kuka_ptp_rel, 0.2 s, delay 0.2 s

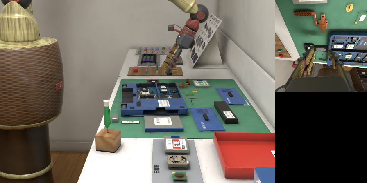R joints -21 59 15 54 8 79 0, 625 266 95, -48 -3 -88, 27 -96 -11, 50. Torso joints 300. Base. Camera 939 -1522 511, -24 93 -28, 97 25 -1

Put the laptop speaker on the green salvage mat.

PTP_REL {A1 -1.38, A2 1.94, A3 0.07, A4 -1.18, A5 0.71, A6 -1.02, A7 0.90}
GRIP(42.6)
